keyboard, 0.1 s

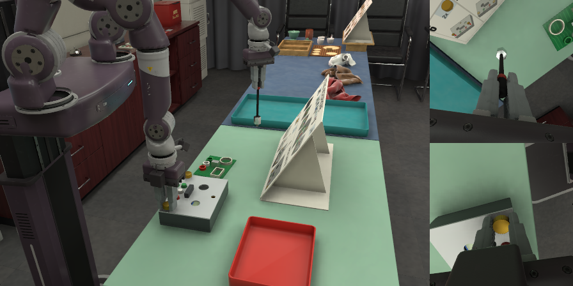R -143 586 827, -1 100 0, -93 0 36, 23. L 135 414 1269, 0 100 0, -95 0 -31, 13. Base. Camera 1451, -1 45 89, 100 3 0

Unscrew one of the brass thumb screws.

R> q13 x23 L> x13
